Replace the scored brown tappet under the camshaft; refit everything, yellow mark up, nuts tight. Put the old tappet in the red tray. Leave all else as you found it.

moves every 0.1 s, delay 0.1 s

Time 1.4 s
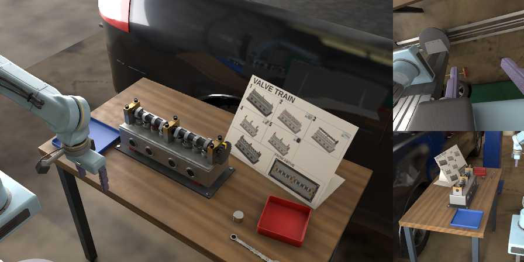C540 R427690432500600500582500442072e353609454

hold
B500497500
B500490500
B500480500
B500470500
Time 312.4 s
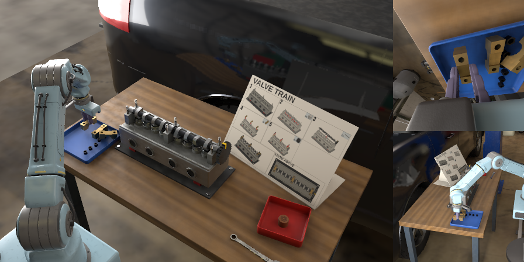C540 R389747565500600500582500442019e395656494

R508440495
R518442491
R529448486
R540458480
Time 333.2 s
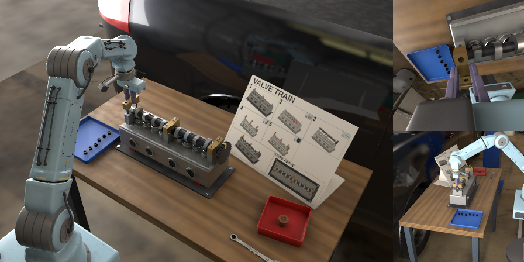C540 R438712548500600500582500442019e420632473

R500515500
R500509500
hold
hold
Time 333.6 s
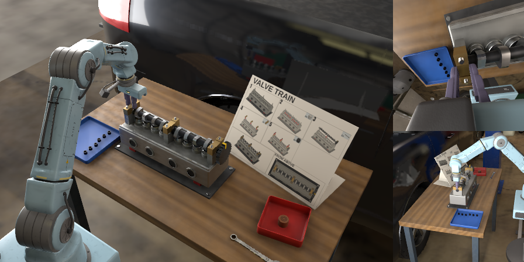C540 R438717548500600500582500442019e420634475

R500501500500500499510
R500501500500500499506
hold
hold
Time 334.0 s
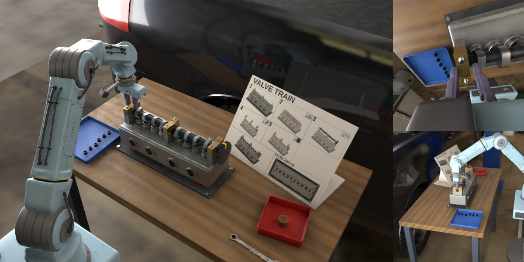C540 R437717548501600500582499442025e420634475

R500496500
R499488501
R493477499
R483469493
R471481487
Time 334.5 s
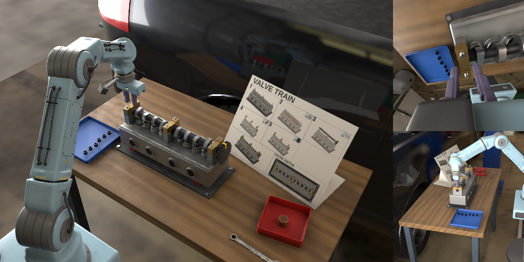C540 R436712548501600500581499442025e419632473

R459507482500500501500
R453528480
R451535478
R452535478
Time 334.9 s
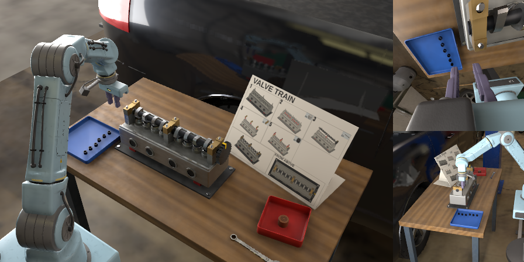C540 R417715540500600500581500442025e409626467

R452537479
R456541481
R463547484
R473552488500499500500
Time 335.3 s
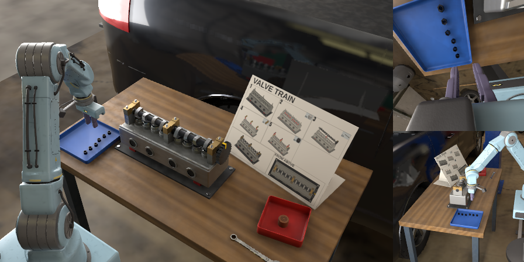C540 R398732531501600500581499442025e400628470

R484551493
R493542496
R498527498
R500512500
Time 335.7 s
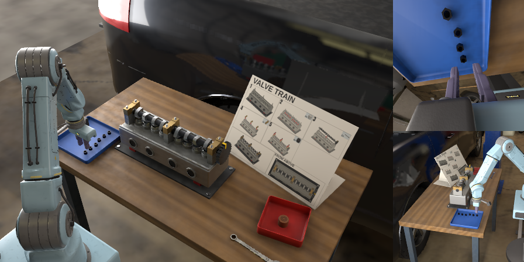C540 R392751528501600500582499443025e397635478

R500504500
hold
hold
R501500500500500500497
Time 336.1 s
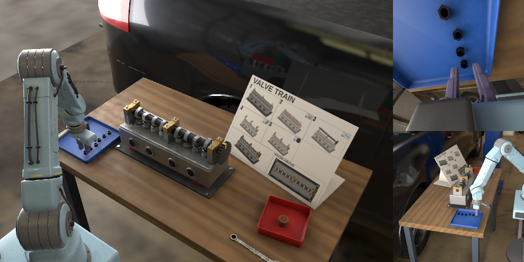C540 R391754528501600500582499443025e397637480

hold
R500500500
hold
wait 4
R501506500
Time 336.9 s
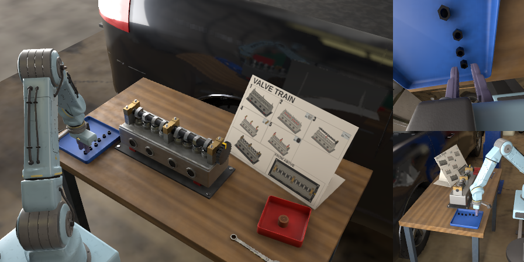C540 R392754528501600500582499443022e397637480

R501511500
R502509499
R502503499
R502500499
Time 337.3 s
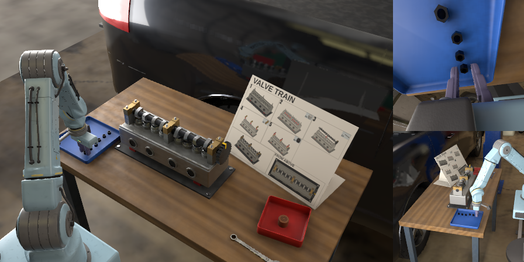C540 R392757528501600500582499443022e397639481

hold
hold
hold
R500500500500500500478
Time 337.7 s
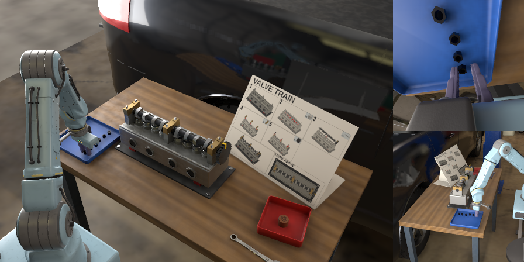C540 R393757528501600500582500443022e397639481

hold
hold
hold
hold
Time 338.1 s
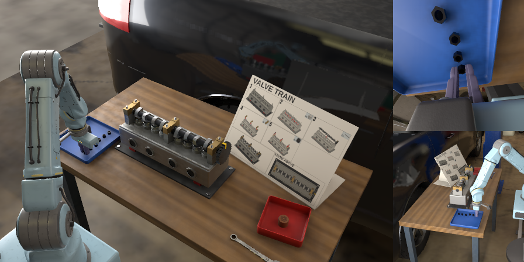C540 R393757528501600500582500443012e397639481

hold
R500497500
R500492500
R501478499500494500500
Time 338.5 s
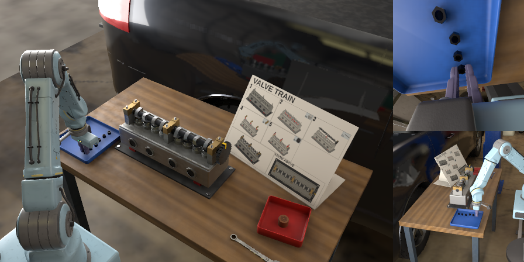C540 R393756528501600500582499443012e397638480

R504461499500483500500
R512450498500473500500
R524447498499467500500
R536452498499466500500
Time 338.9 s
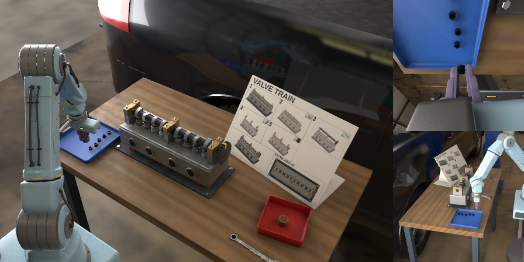C540 R396739527501600500595500469012e402630473

R546462498499467500500
R553471498500468500500
R558476498500469500500
R560478497500470500500
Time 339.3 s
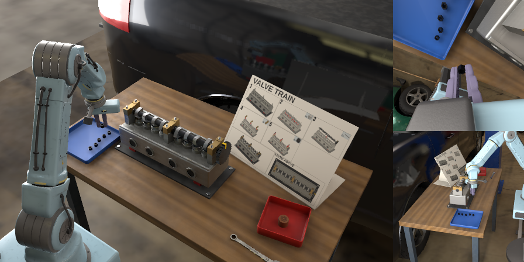C540 R417723526500600500598499518012e416623462

R560480497499470500500
R560479498499470500500
R560479498500470500500
R560480498500470500500
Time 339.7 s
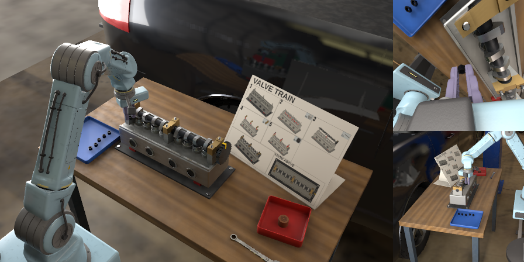C540 R446712525500600500577500563012e432622454

R561480498500470500500
R559481498500470500500
R560482498500469500500
R549495499500472500500
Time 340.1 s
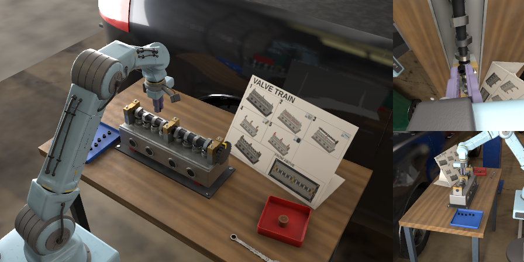C540 R469705524500600500547500588012e442625452

R529514500500476500500
R511520500500484500500
R503512500500493499500
hold
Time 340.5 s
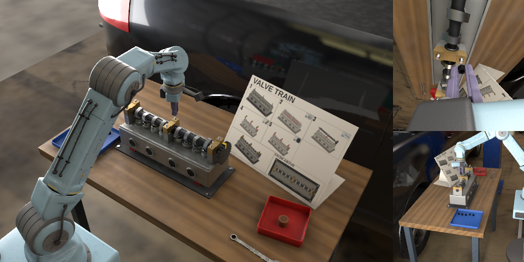C540 R481709524500600500518500598012e451630452

R499500500500500500500
hold
hold
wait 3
R499505500
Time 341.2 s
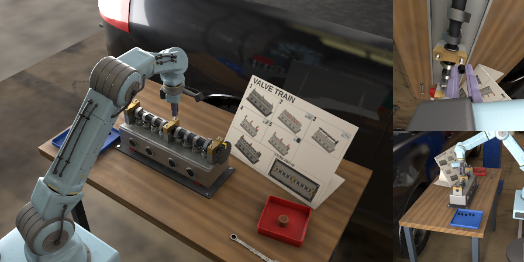C540 R480709524500600500518500598012e451630452

R499511500
R499511500
R500507500
R500503500
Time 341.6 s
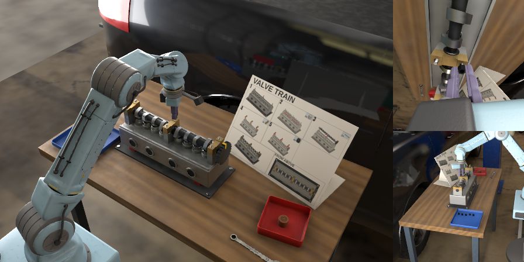C540 R480713524500600500518500598012e452631453

hold
hold
R499502500500523500500
R498502501500546500500
R497502501500555500500
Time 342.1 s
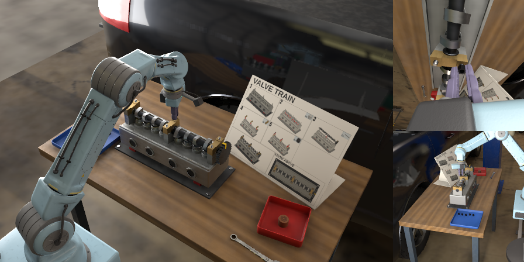C540 R480713524500600500531500595012e451631454

R498501502500555500500
R498501502500556500500
R498501502500556500500
R499501503500555500500
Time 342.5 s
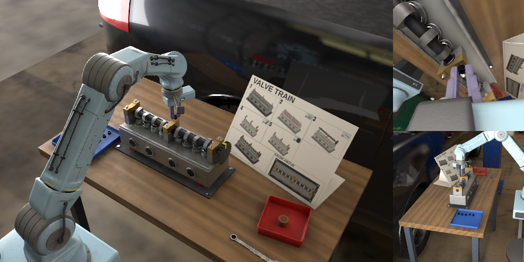C540 R479713525500600500591500542012e446630457

R499501503500555500500
R500501502500555500500
R500501502500555500500
R501501502500556500500
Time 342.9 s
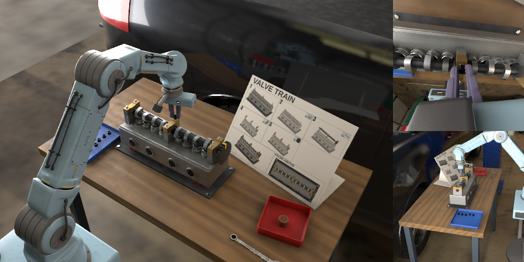C540 R479713526500600500588500452012e439630462

R501501502501557500500
R502501501501558500500
R502501501500557500500
R502501500500557500500
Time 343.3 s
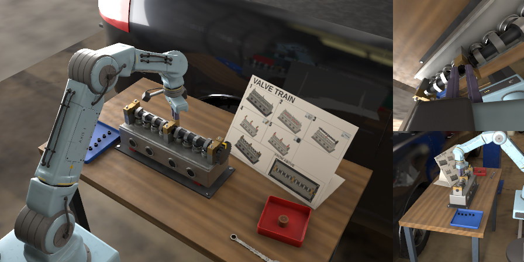C540 R480713527500600500531500405012e435631466

R502501500500558500500
R502501499501558501500
R501501499501558500500
R501501498500558500500
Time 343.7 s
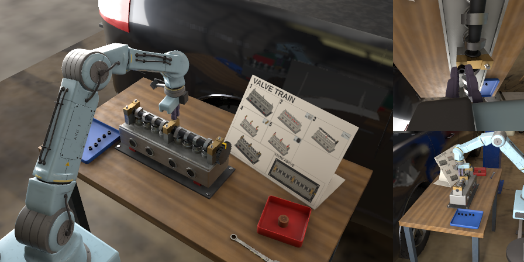C540 R482713526500600500439500421012e428633471

R500501498501557500500
R500501498501558500500
R499501497501558500500
R499501497501558500500
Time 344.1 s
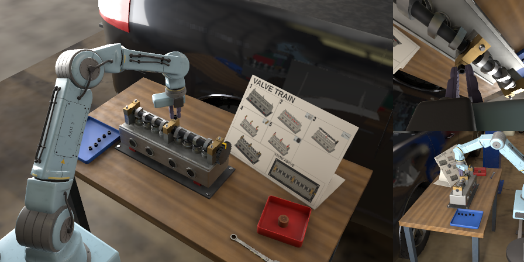C540 R482714525500600500400500496012e422635476

R498501498501557500500
R498501498500545500500
R499501500500521500500
hold
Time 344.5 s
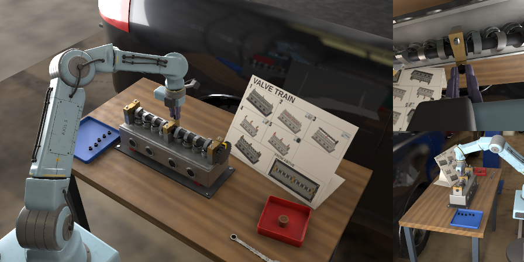C540 R482714524500600500422500563012e417639480

R499501500500500500500
hold
hold
R499501500500500500510
R500501500500499500509
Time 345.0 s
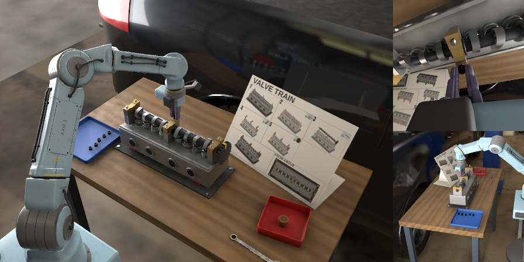C540 R482714524501600500424501565012e417639480

hold
hold
R500500500500497501500
R502500499500491501500
